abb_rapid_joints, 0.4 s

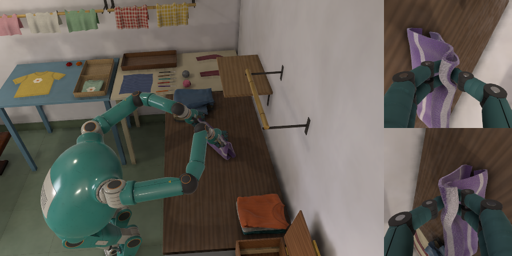R joints 120 56 -66 84 64 -72 -132, 742 -115 925, 66 11 -74, -73 -12 -67, 2, tips 0 -11 144, 12 8 146, -12 8 146. L joints 126 49 -71 87 -121 86 75, 707 85 928, 66 10 -75, 73 13 67, 2, tips 0 10 144, 12 -9 146, -12 -9 146. Torso joints 299. Base. Camera 64 -1193 2170, 30 68 -67, 89 -45 -5
T_ROB_R: MoveAbsJ [119.9,56.2,-65.6,83.8,64.2,-71.6,-132.1], vmax, fine, tool0;
T_ROB_R: g_MoveTo 1.9;
T_ROB_R: Set_thumb [0.0,-11.0,144.3];
T_ROB_R: Set_index [11.5,7.7,146.3];
T_ROB_R: Set_middle [-11.5,8.3,146.4];
T_ROB_L: MoveAbsJ [126.0,49.2,-71.1,87.0,-121.5,86.3,74.9], vmax, fine, tool0;
T_ROB_L: g_MoveTo 2.2;
T_ROB_L: Set_thumb [0.0,10.3,144.2];
T_ROB_L: Set_index [11.5,-8.7,146.3];
T_ROB_L: Set_middle [-11.5,-9.3,145.9];
Set_torso [298.6];
Set_base [0.0,0.0,0.0];

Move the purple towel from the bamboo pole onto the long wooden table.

T_ROB_R: MoveAbsJ [116.9,59.3,-65.7,91.7,61.4,-71.0,-126.9], vmax, fine, tool0;
T_ROB_R: g_MoveTo 0.2;
T_ROB_R: Set_thumb [0.0,1.8,138.4];
T_ROB_R: Set_index [11.5,-3.0,141.9];
T_ROB_R: Set_middle [-11.5,-2.2,142.2];
T_ROB_L: MoveAbsJ [123.9,50.3,-71.8,93.9,-124.0,87.6,80.2], vmax, fine, tool0;
T_ROB_L: g_MoveTo 0.0;
T_ROB_L: Set_thumb [0.0,-1.5,138.9];
T_ROB_L: Set_index [11.5,1.9,141.9];
T_ROB_L: Set_middle [-11.5,0.7,141.8];
